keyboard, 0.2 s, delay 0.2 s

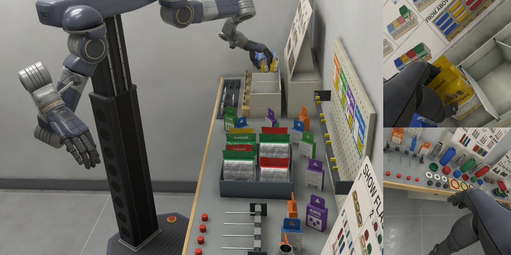R -351 600 995, -1 100 -1, 76 0 -64, 96, tips 15 -12 123, 21 106 124, 4 106 125, -13 107 122, -28 104 102. L 282 764 1971, 29 96 -3, -93 29 21, 32, tips 15 -23 124, 21 -70 125, 4 -70 125, -13 -70 122, -28 -72 110. Base. Camera 1708, -4 48 88, 100 9 0

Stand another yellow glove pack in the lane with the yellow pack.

L> d1 r25 s1 j4
